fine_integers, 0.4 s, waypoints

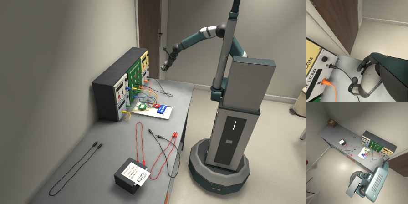R 117 635 131, -51 54 -67, 76 -8 -64, 12, tips 18 28 106, 17 66 108, 6 44 75. Base. Camera -1319 264 857, 78 24 -58, 30 -95 0
11710,63479,13131,-18497,-13809,1188,1188,1768,2797,10609,1746,6598,10790,645,4372,7452,0,0,0

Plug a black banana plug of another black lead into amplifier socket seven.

11729,63488,13102,-18499,-13806,1186,1195,1776,2773,10611,1732,6571,10713,644,4375,7465,-1289,0,-1
